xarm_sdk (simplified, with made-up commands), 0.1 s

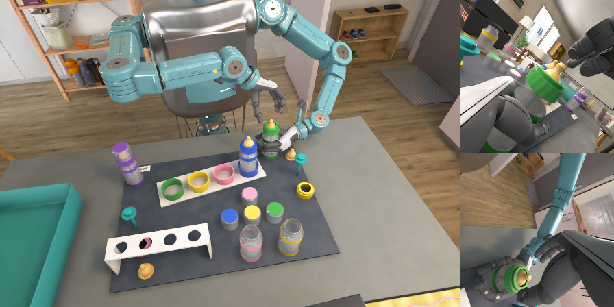R 407 135 178, 34 12 -93, -41 91 -3, 63, tips 15 8 125, 21 86 125, 4 86 125. L 405 99 69, -44 -89 -15, -90 44 0, 4, tips 15 -32 121, 21 -57 121, 5 -47 121. Base. Camera 1061 -136 734, -68 14 -72, 25 97 -5
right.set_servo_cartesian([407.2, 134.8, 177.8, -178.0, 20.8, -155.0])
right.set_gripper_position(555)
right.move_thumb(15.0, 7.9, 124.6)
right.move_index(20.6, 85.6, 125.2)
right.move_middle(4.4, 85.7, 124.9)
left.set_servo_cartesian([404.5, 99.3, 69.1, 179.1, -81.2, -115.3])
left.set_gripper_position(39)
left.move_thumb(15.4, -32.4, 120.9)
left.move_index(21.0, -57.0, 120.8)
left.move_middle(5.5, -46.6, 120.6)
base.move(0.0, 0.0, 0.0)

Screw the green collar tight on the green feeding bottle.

right.set_servo_cartesian([412.5, 137.2, 184.3, -178.2, 12.2, -150.5])
right.set_gripper_position(560)
right.move_thumb(14.6, 7.3, 124.6)
right.move_index(20.5, 85.8, 125.2)
right.move_middle(4.4, 85.8, 124.9)
left.set_servo_cartesian([404.7, 99.3, 69.2, 179.4, -81.1, -115.6])
left.set_gripper_position(0)
left.move_thumb(19.3, -63.1, 107.5)
left.move_index(20.1, -44.9, 116.4)
left.move_middle(5.1, -40.4, 117.5)
